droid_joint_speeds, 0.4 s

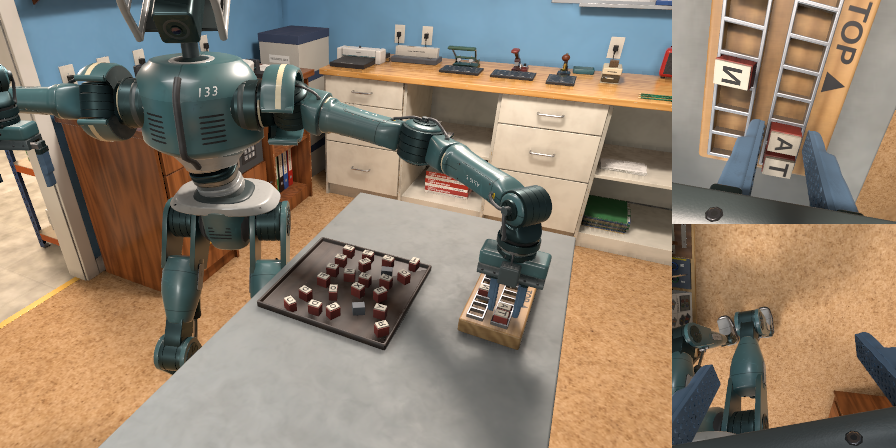R joints 110 85 -84 138 -69 106 -124, 271 -310 1076, 0 0 -100, 0 -100 0, 110. L joints 65 71 -61 46 -100 89 129, 414 671 918, -1 0 -100, 40 92 0, 32. Torso joints 402. Base. Camera 1123 431 1488, -86 -8 -50, -9 100 -1

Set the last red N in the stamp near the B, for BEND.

[0.00, 0.00, 0.00, 0.00, 0.00, 0.00, 0.00, 0.00, 0.05, 0.02, 0.01, 0.03, -0.02, 0.06, 0.01, 0.75, 0.000, 0.000, 0.000, 0.000]
